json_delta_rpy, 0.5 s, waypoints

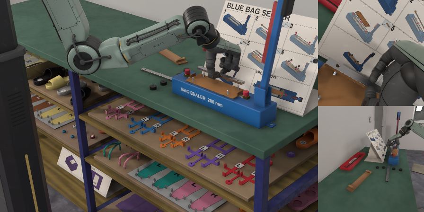R 512 -295 85, 4 3 -100, 100 -6 4, 3, tips 22 40 128, 25 69 131, 8 54 76, -13 51 67. Base. Camera -673 -1318 795, 59 66 -46, 73 -68 -5

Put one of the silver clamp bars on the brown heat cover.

{"arm": {"position": {"x": -0.2, "y": -3.3, "z": -3.5}, "rotation": {"roll": -0.5, "pitch": 0.0, "yaw": -0.3}, "grip": 0.00, "thumb": {"thumb_x": 1.3, "thumb_y": 8.9, "thumb_z": -4.1}, "index": {"index_x": 1.6, "index_y": -8.9, "index_z": -5.0}, "middle": {"middle_x": 0.0, "middle_y": 0.0, "middle_z": -0.1}, "ring": {"ring_x": 0.1, "ring_y": -0.8, "ring_z": 0.5}}, "base": {"forward": 0.1, "left": 0.0, "turn_left": 0.0}}
